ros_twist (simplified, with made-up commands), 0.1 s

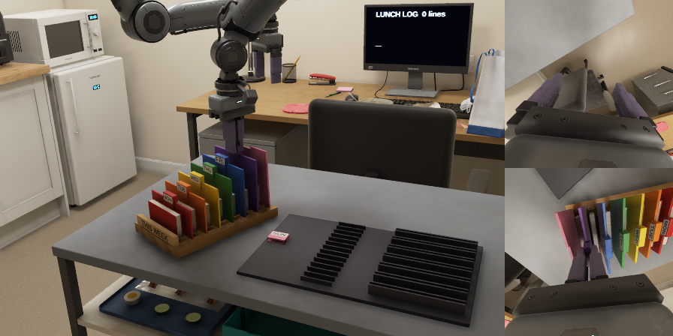R 315 41 1008, 0 0 -100, -96 -27 0, 11. L 555 350 1088, 0 0 -100, 0 100 0, 94. Base. Camera -128 -1056 1410, 38 85 -36, 91 -42 -4

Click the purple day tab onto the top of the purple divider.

right_twist: {linear: {x: 0.001, y: 0.002, z: -0.022}, angular: {x: 0.00, y: 0.00, z: 0.00}}
right_gripper: {position: 0.000}
left_twist: {linear: {x: 0.000, y: 0.000, z: 0.000}, angular: {x: 0.00, y: 0.00, z: 0.00}}
left_gripper: {position: 0.094}
cmd_vel: {linear: {x: 0.000, y: 0.000}, angular: {z: 0.00}}
